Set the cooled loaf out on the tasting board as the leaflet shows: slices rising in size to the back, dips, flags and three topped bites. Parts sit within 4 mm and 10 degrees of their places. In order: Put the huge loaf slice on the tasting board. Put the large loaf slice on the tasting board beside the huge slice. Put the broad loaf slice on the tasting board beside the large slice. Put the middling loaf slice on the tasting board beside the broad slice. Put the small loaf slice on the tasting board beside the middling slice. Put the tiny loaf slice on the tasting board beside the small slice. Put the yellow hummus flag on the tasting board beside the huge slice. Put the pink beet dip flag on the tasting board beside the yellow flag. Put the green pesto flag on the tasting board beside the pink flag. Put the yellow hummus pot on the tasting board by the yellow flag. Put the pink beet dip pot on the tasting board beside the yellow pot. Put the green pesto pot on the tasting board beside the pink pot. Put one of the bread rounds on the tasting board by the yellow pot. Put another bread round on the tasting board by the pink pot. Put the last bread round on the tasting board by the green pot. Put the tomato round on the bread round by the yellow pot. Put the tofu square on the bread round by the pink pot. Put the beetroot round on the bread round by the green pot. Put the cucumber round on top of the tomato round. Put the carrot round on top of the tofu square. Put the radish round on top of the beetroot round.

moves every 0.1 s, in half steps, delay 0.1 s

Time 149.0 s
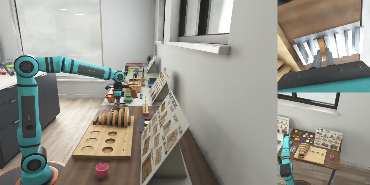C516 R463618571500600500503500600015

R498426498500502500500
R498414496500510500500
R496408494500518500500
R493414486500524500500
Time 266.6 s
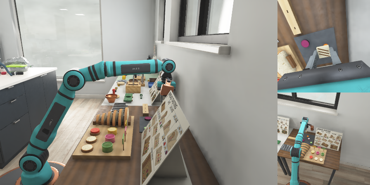C516 R538594532500600504600500498038

R364490455512498500500
R368496441512498500500
R372498430512500500500
R377496423512500500500
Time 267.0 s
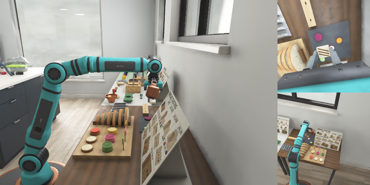C516 R517593523500599511600500499038

R379496417510500500500
R383496414510500500500
R384496412510500500500
R386496412512500500500
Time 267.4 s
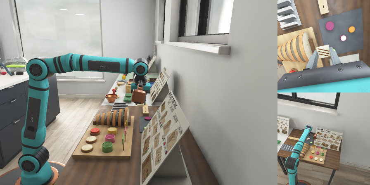C516 R499593510501598518600500498038

R388496409512498500500
R388496407512498500500
R389498406510500500500
R390500405510500500500
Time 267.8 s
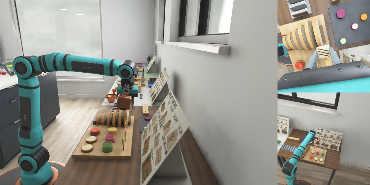C516 R481593495501597525600499499038

R390502405510500500500
R392508405510500500500
R392514407510500500500
R393522408510500501500
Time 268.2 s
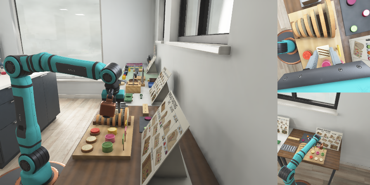C516 R464594480501595531600499499038

R395532408510498503500
R399548412510498503500
R407564418510498501500
R424582435508500501500
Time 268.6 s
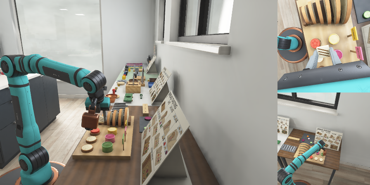C516 R448601465500593537600500499038

R443592452506500500500
R466586471
R481570487
R490542495
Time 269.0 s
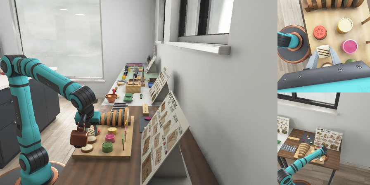C516 R441615459500592540600500499038

hold
hold
hold
R498492502
R498484502
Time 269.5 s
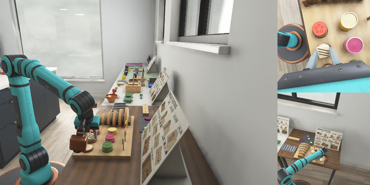C516 R441617459500592540600500499038

R498482502
hold
hold
hold
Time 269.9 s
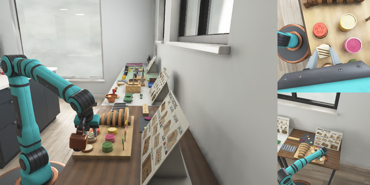C516 R441615459500592540600500499038

hold
R498502500
R498506500
R498512500
R498514502
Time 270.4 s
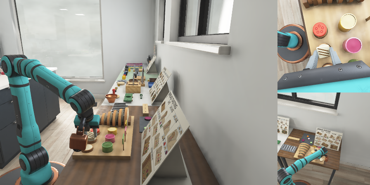C516 R441616459500592540600500499038

hold
R498504502
hold
hold
R498492502
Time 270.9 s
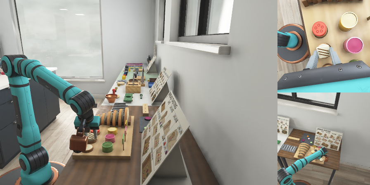C516 R441617459500592540600500499038

R498484502
R498482502
hold
hold
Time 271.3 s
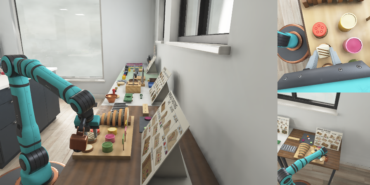C516 R441616459500592540600500499038

hold
hold
R498500500484500501500
R498502500470500500500
R498504502456500501500
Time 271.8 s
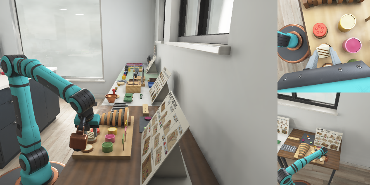C516 R441616459500593537600500499038

R498506502452500499500
R498508500450500499500
R498510500452500498500
R498510500466500499500
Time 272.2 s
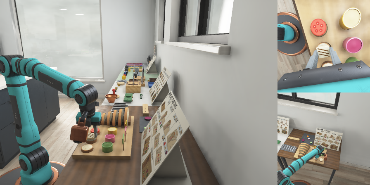C516 R441617459500599512600500499038

R498510500
hold
hold
R498500500
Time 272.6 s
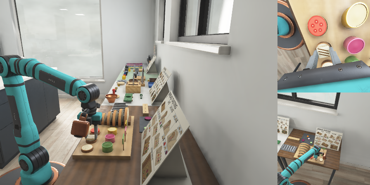C516 R441619459500600500600500499038

hold
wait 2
R498498502500500500523
hold
hold
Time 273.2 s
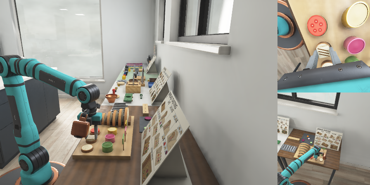C516 R441619459500600500600500499057

hold
R498494500
R498474500
R500448502
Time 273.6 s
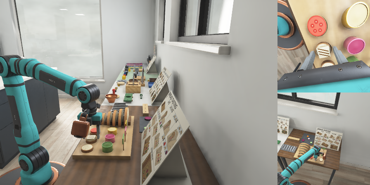C516 R441618459500600500600500499061

R512418516500494500500
R530402534500488500500
R554404558500480500500
R573418577500474500500
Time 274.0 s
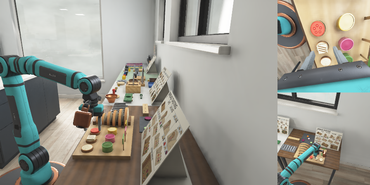C516 R445605463500600500600500504061

R586438592500472500500
R594454602500470500500
R600468607500470498500
R602478608502470498500
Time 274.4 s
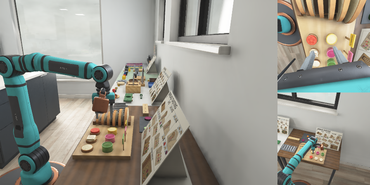C516 R460596478499600499598501520061

R602486609502470498500
R603490610502470500500
R603496611502470501500
R602500611501470498500
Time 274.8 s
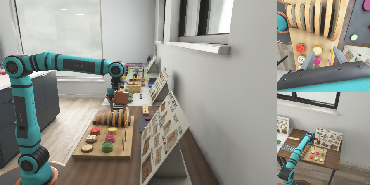C516 R476595495499600499593501536061

R603504611501470498500
R603506608501470498500
R603512608503470499500
R603520608503470499500
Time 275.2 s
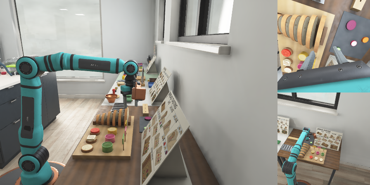C516 R493596512499600499586501551061

R600530606503470499500
R597542604501470498500
R587562594501472498500
R574578581501476498500
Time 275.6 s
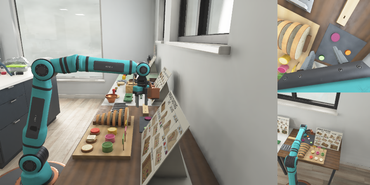C516 R509602528500600499576501565061

R552580557501484498500
R531572534501490499500
R513546515
R503524506
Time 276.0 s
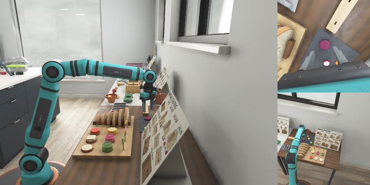C516 R516613535500600500571500570061

R500508503
hold
hold
hold
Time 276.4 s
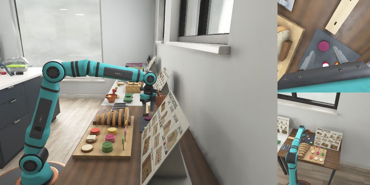C516 R516615536500600500571500570061

hold
R497512500
R497528500
R497544500
R499552501
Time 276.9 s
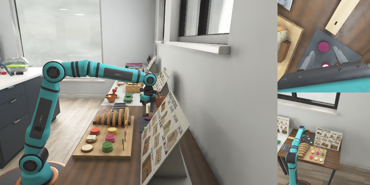C516 R516619535500600500571500570061

R499548501
R497540500
R497524500
hold
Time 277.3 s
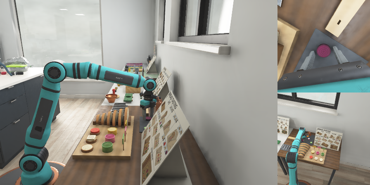C516 R516626536500600500571500570061

hold
hold
hold
R499498501500500500483
hold
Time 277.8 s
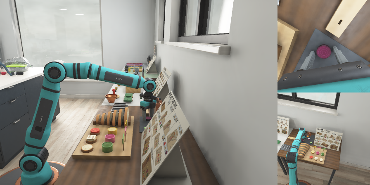C516 R516626536500600500571500570059

hold
R497496500
R497488500
R497472500500500500496
R496452499
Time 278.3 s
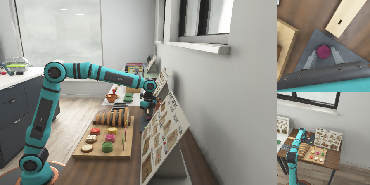C516 R516626536500600500571500570046

R494432497500496500500
R491424492
R487428487500494500500
R487444487500494500500
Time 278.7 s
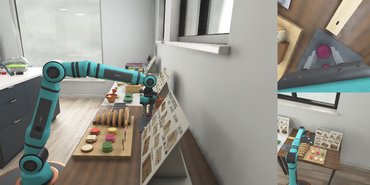C516 R515616535500600500570500571046

R490466490
hold
hold
hold
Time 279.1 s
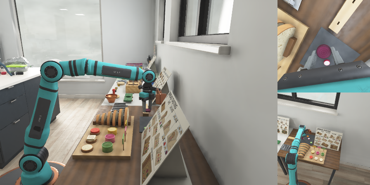C516 R514611533500600500568500573046

hold
R492476494
R484456482500496500500
R463438458500488500500
R445434431500480500500
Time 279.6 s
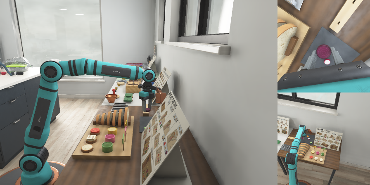C516 R513607532500600500568500574046

R427442410500472500500
R416454398500468500500
R412466391500466500500
R410476390497466500500
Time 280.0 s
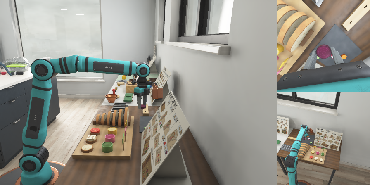C516 R502599518500600501556500583046

R409482387497466499500
R408486387498466501500
R409490387498466501500
R408492388498464501500
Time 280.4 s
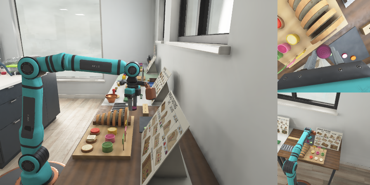C516 R488596500500600500539500592046

R408496388498464501500
R406498386500464500500
R408500387500466500500
R407504388500466500500
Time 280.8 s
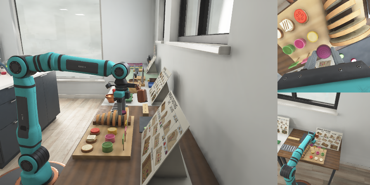C516 R474596481500600500520500598046

R409508388498466500500
R409512387498466500500
R408520387498464500500
R410528389498464500500
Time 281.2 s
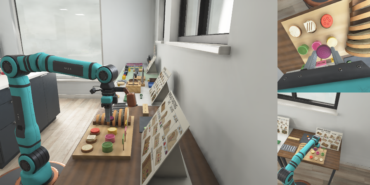C516 R460597463500600501501499600046

R414542393498466500500
R419556400498468500500
R431574416498472502500
R448584435498480502500
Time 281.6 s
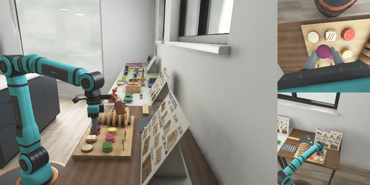C516 R446605446500600501482499598046

R467580461498488502500
R482566479
R491540494
R496520499
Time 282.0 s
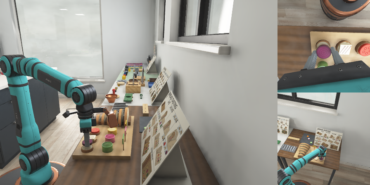C516 R441617440499600500475500597046

hold
hold
hold
hold
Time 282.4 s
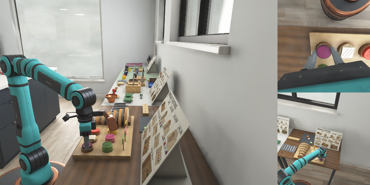C516 R441619440500600500475500597046

R498498501501500498515
R498498501501500498512
hold
hold
R498484501
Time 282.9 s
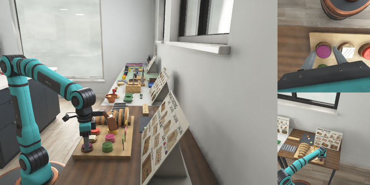C516 R441619440500600500475500597058

R498460501
R506432508500494500500
R520406520500484500500
R544400538500470500500
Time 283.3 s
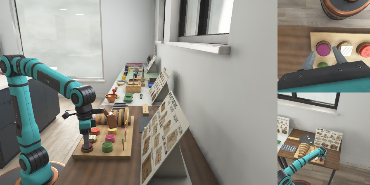C516 R442613440500600500474500596058

R566408559500460500500
R585426575500454500500
R598446584500450500500
R605462590500448500500
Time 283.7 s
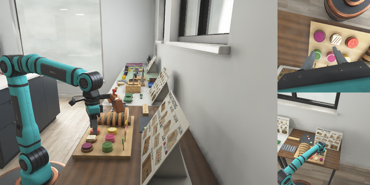C516 R452599449500600499454501589058

R608474593502448501500
R611484596502448501500
R610490596503448500500
R611496598501448499500
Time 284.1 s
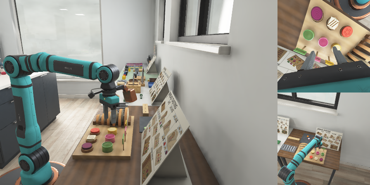C516 R470595463499600499431500572058

R610502597501448499500
R610508598502448499500
R610514596502448499500
R610524595502448499500
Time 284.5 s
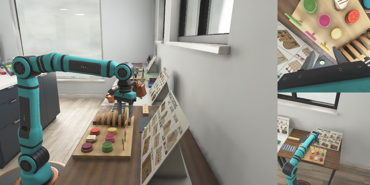C516 R487595478500600500413500549058

R606536592500448500500
R598552586500450500500
R586572576500454500500
R565580559502464499500
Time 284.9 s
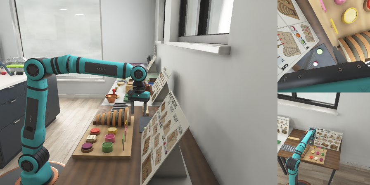C516 R504601493499600499403500523058

R542578537502476498500
R519560519
R505534509
R500514504
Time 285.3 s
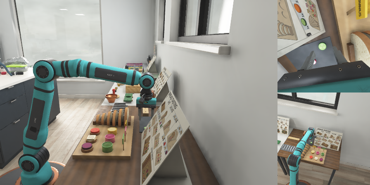C516 R511614499500600500400500510058

hold
hold
hold
R498512500
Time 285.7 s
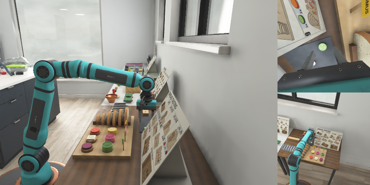C516 R512615499500600500400500509058

R498528502
R498544502
R498552502
R498548500
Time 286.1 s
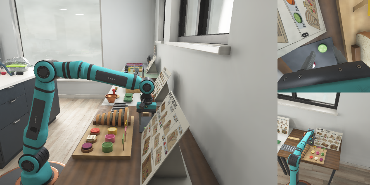C516 R512621499500600500400500509058

R498540500
R498524500
R498510502500500500500
hold
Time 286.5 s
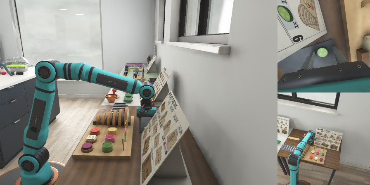C516 R512626499500600500400500509058

hold
hold
R498498500500500500473
hold
hold
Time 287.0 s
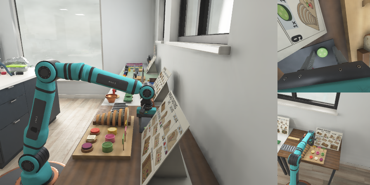C516 R512626499500600500400500509037

hold
R496494500
R496482500
R496466500500500500496
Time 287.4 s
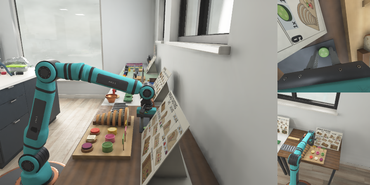C516 R512626499500600500400500509035

R490446499
R486434497
R478432496
R475440494
